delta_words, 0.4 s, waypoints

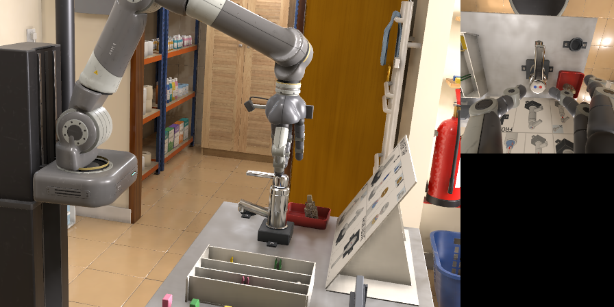R 152 407 1396, 0 100 0, 24 0 97, 43, tips 0 -34 176, 30 97 175, 0 33 178, -30 102 173. Camera 604, 2 27 96, 100 -6 0

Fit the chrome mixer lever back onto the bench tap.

R left 40 up 66 away 11 tipaway 0 open 36t500481500i500526483m500517500r500518488
